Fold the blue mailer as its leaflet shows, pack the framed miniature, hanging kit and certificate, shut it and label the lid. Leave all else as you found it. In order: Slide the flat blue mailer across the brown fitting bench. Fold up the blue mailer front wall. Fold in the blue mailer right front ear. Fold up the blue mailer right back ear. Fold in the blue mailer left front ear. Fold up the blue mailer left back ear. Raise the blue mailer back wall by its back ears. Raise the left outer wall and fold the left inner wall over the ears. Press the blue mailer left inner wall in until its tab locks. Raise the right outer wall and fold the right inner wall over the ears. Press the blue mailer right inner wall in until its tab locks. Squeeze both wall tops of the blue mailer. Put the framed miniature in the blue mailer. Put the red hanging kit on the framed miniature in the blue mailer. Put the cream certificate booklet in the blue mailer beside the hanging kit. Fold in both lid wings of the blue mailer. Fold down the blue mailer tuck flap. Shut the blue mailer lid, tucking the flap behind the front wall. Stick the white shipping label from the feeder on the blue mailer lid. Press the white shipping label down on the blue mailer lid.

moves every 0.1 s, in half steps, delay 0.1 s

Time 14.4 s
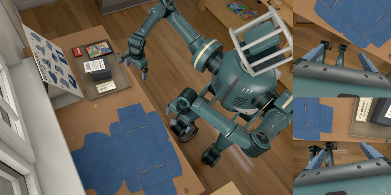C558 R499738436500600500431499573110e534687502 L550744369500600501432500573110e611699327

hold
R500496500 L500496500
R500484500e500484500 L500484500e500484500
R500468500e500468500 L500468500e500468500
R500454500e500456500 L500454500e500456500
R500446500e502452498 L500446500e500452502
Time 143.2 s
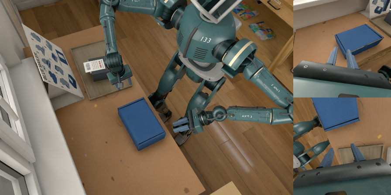C558 R485749421519598506411520459054e465676490 L546750365415552490505526596028e663698361

R426494557506504490500 L500488483491522479500
R414492565505504487500e492512553 L499488480490528477500
R402490575506504485500e495512552 L497484480489532474500
R398492580508506484500e498512544 L497482480487532473500
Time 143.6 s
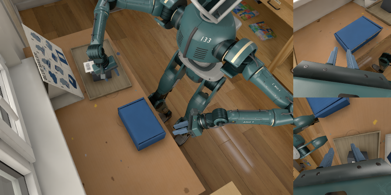C558 R468747434527596510412529463054e462679502 L546747361423564500524530592028e662696359

R398494580508506486500e497514529 L498482478487532473500
R396502579508506486500e497516512 L499482476489532474500
R398514578506506485500e495524496 L498482478489532474500
R408528571506504485500e496530477 L497482480489530474500
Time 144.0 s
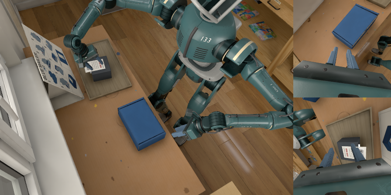C558 R444747453540591513415542469054e462682508 L546743356440579511554530579028e654694355

R414538565507504488500 L497482480488528476500
R443530542506502491500 L500490485491520484500
R476514517
hold
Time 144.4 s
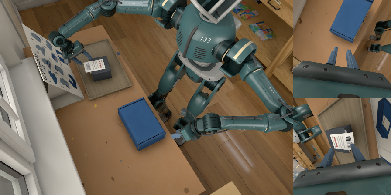C558 R430752465548586515418550473054e461689502 L545740352453587514570526566028e646693351

R501500498501500503500 L500500500
hold
hold
hold
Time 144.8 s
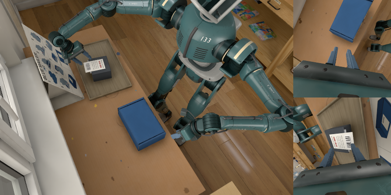C558 R429753465548587515418550473054e461690502 L545740352454587514570526566028e645693351

R497542501
R497580503
R502578505
R509544506
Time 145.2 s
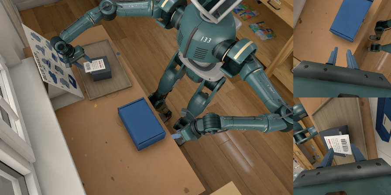C558 R429761465548586516418550473054e461694500 L545740352453587514570527566028e645693351

R517522507
R519514507
R513496505 L500500500
R508476501500500500487e499478514
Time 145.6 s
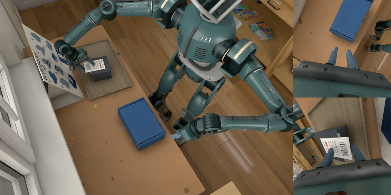C558 R432768467548587516418550473054e461697503 L545740352453587514570527566028e645693351

R504470500
R502476501500500500477
R500486500
R500490500500500500481
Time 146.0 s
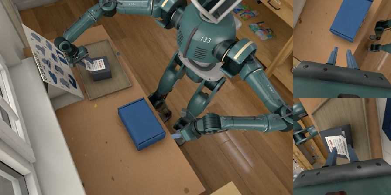C558 R433762467547587515418550473028e461693505 L545740352453587514570526566028e645693351

R498492499
hold
R498498499
hold
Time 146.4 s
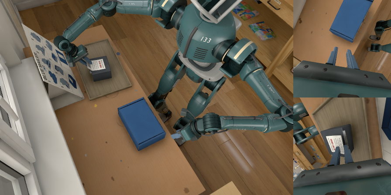C558 R433761467547587515417550473014e461692505 L545740352453587514570527566028e645693351

R500500500500500500486
hold
hold
hold
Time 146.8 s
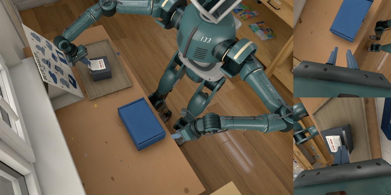C558 R433761466547587515417550473000e461692505 L545740352454587514570526566028e645693351

hold
hold
R500486500
R502470501
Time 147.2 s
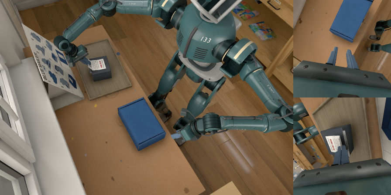C558 R433761467547587516418550473000e461692505 L545740352453587514570527566028e645693351

R504462501
R507464503
R509468504
R513468505
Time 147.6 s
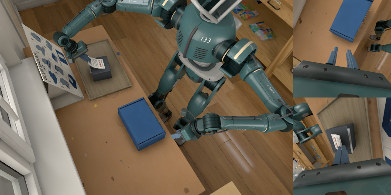C558 R434754467547587515417550473000e461689508 L545740352453587514570527566028e645693351

R515468506
R515466506e502480518
R514460503e504476517
R514456503e504478517
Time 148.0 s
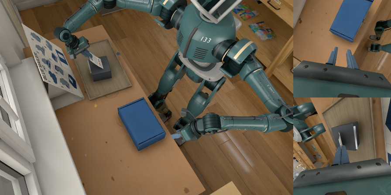C558 R436748468547587515417550473000e462686513 L545740352453587514570526566028e645693351

R513452505e504480517
R513456505
R509472504
hold
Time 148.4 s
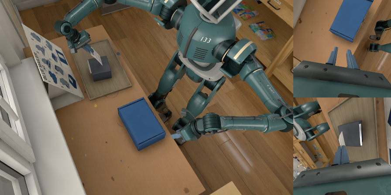C558 R440737469547587515417550473000e463681516 L545740352453587514570526566028e645693351

hold
hold
B497502497
B487508490
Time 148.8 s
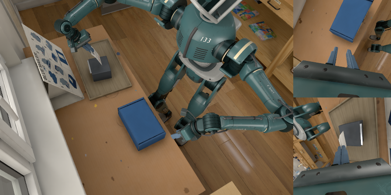C558 R440737469547587515417550473000e463681517 L545740352453587514570527566028e645693351

B473516480
L504498501500500500500 B460523471
B453528465
B450530463
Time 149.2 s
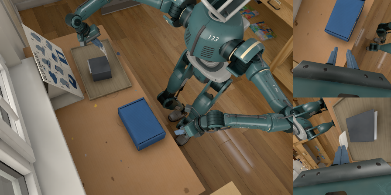C558 R453737481548587512416550479000e476681525 L551740358455588517574526561028e650693350

B453528465
B462523471
B473516479
B487508490
